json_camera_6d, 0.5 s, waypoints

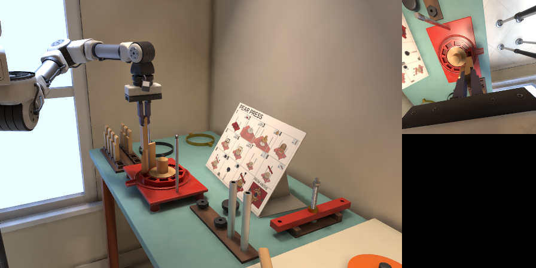R -190 -45 1135, -2 94 33, -88 14 -46, 10. Base. Camera 1349, 2 -95 -32
{"arm": {"position": [-0.190, -0.045, 1.135], "rotation": [0.479, 0.298, -0.826, -0.878, 0.143, -0.457], "gripper": 0.010}, "base": [0.000, 0.000, 0.000]}

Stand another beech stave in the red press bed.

{"arm": {"position": [-0.191, 0.041, 1.165], "rotation": [0.478, 0.294, -0.827, -0.878, 0.144, -0.456], "gripper": 0.000}, "base": [0.000, 0.000, 0.000]}
